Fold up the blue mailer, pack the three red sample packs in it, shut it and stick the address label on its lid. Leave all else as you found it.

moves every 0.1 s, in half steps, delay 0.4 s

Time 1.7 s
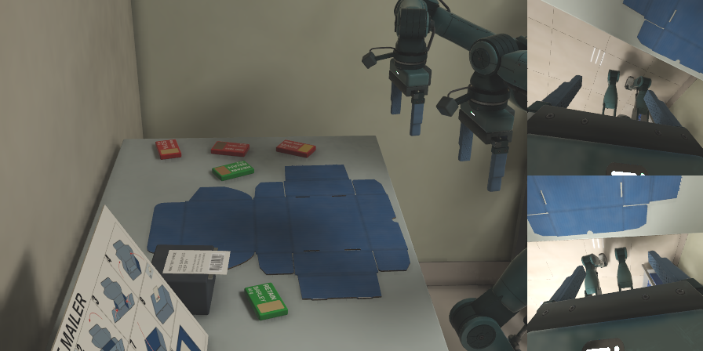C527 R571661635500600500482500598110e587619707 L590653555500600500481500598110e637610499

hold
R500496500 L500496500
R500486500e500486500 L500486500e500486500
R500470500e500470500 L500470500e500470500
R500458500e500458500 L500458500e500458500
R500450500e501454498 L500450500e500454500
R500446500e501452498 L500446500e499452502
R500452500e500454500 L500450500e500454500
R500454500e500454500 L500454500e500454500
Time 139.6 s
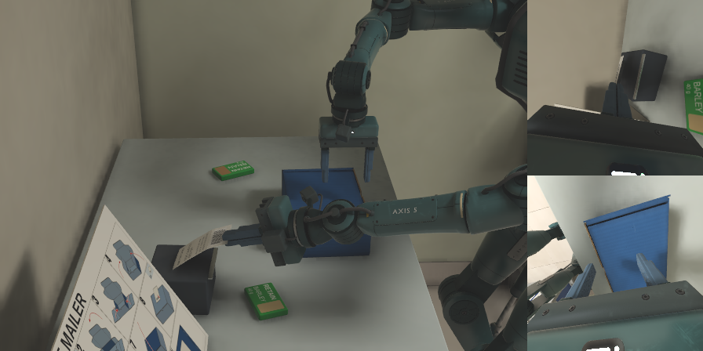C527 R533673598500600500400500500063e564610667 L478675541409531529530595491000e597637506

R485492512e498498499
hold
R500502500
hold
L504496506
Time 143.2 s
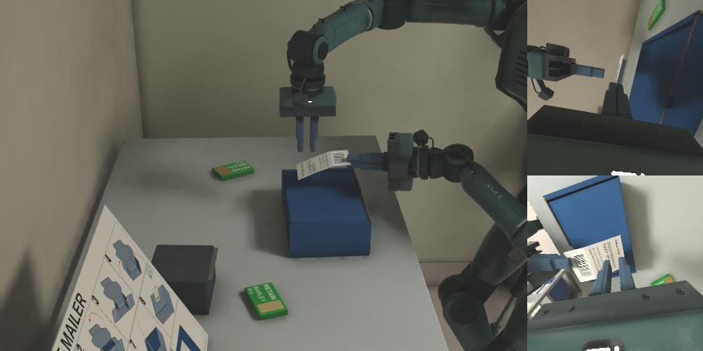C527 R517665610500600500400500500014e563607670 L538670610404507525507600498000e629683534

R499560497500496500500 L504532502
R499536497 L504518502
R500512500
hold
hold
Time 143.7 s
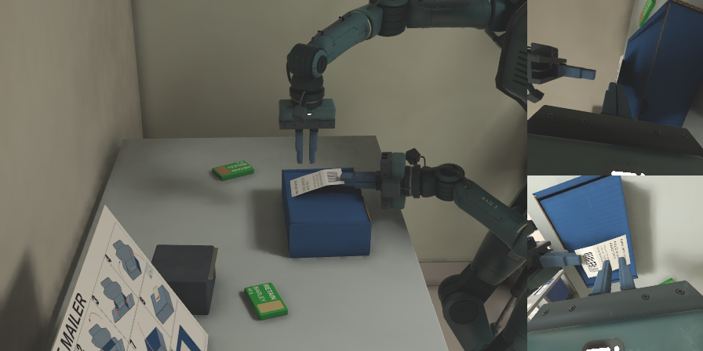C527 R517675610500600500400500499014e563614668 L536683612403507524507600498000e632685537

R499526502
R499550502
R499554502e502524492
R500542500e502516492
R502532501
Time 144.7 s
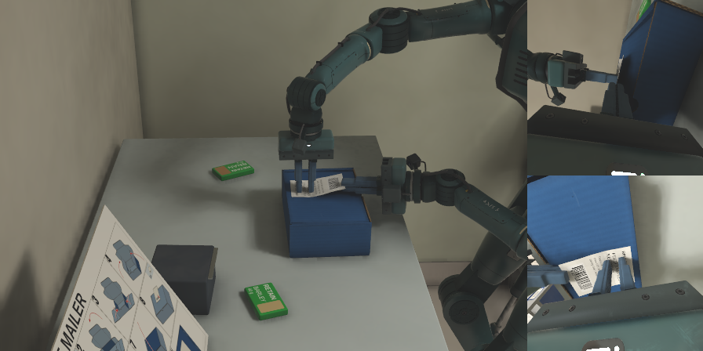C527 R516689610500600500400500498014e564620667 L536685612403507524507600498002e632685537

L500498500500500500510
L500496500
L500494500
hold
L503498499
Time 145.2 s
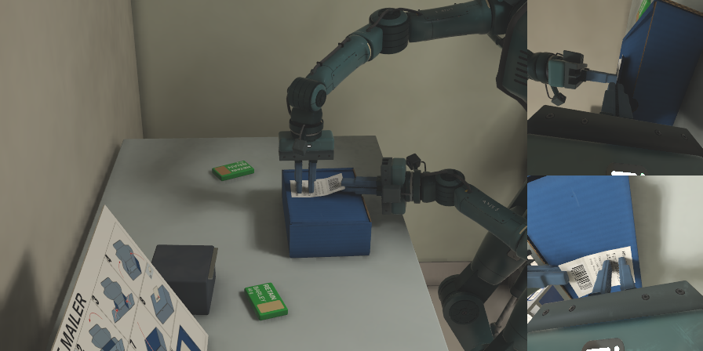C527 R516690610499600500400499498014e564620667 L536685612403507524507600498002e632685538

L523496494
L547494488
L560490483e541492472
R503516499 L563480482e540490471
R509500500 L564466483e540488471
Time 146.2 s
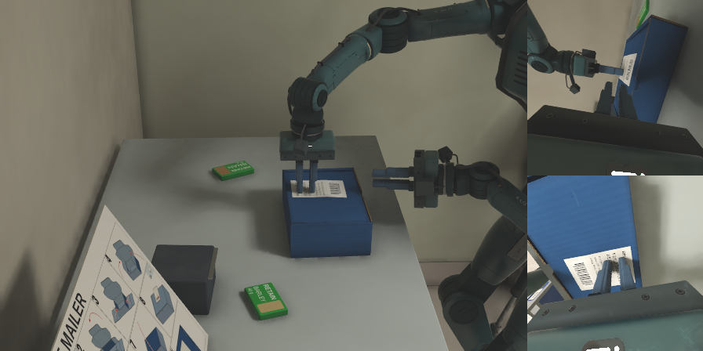C527 R518689610500600500400500498014e563619669 L555677607403508524507600498012e644683529

R504526500 L498500499
R504516500
R509500500
R521486499
R540484500
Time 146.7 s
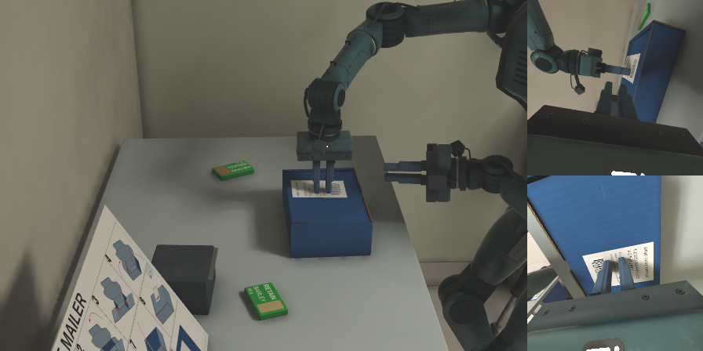C527 R526690610499600500400499498014e563619674 L557675607403507524507600498012e645682528

R553492502e498482521
R539516502e500498513
R518532500e500514500
R504528500
hold
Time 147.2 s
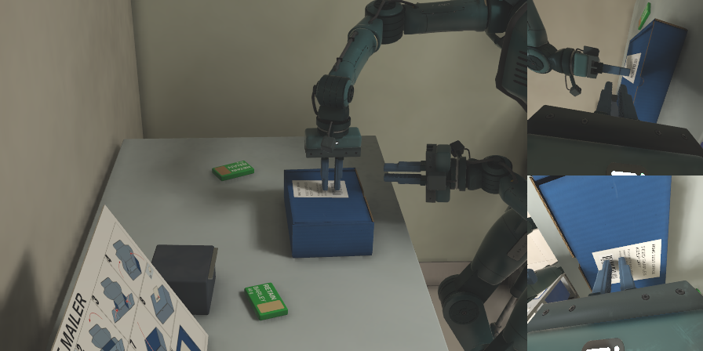C527 R533688610500600500400500498014e563616678 L557675607403507524507600499012e645682528

hold
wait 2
R500482500502500496516
R499444502 L498500499500500500518
R487412509
R479404519e503446517
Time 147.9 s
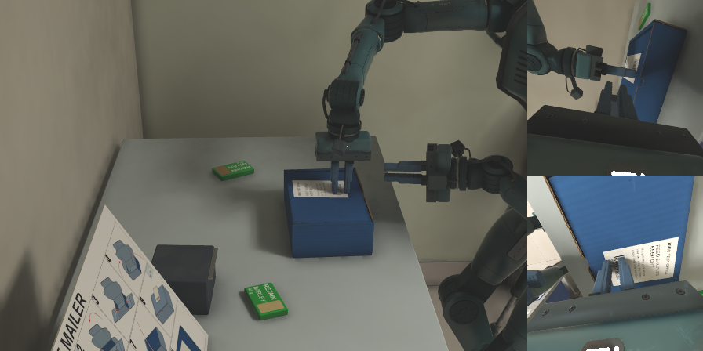C527 R535690610499600500400499498014e563617678 L557675607403507524507600498012e645682528

R469406527
R465414529
R477444520
hold
hold
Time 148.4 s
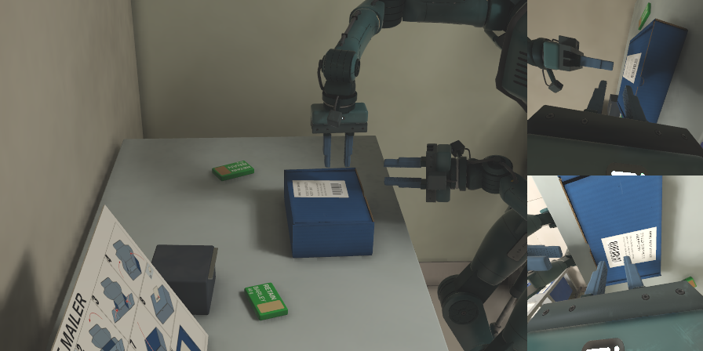C527 R531670614500600500400500498030e563607681 L557675607403507524507600498030e645683528

hold
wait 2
L501502503
R500500500
hold
hold
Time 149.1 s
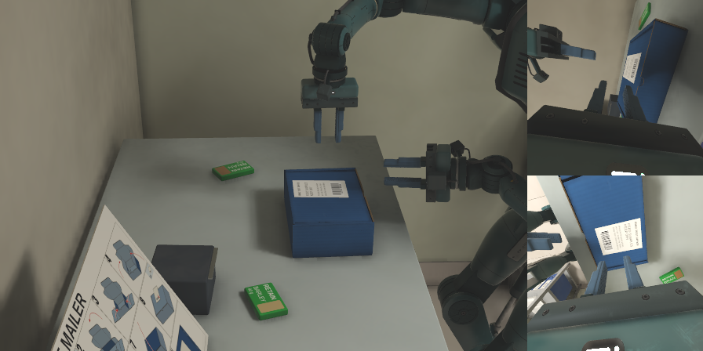C527 R529663616500600500400500498030e564604683 L557675607403507524507600498030e645683528

hold
hold
hold
hold
hold
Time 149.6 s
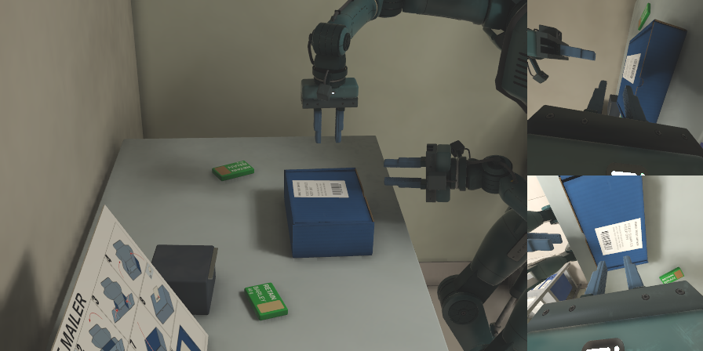C527 R529663616500600500400500498030e564604683 L557675607403507524507600498030e645683528

hold
hold
hold
hold
hold
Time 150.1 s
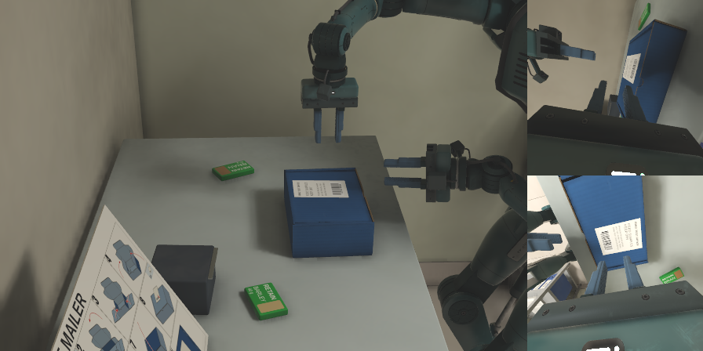C527 R529663616500600500400500498030e564604683 L557675607403507524507600498030e645683528

done
